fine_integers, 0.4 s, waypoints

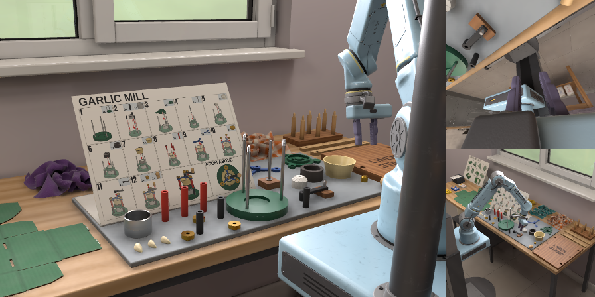R 409 -215 925, -28 10 -96, -35 -94 0, 29. Base. Camera -412 693 1252, 81 -50 -29, -52 -85 1
40922,-21478,92471,-30057,5433,4516,2854,0,0,0

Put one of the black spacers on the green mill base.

42995,-6834,85541,-27675,8684,7268,2854,1,13,0
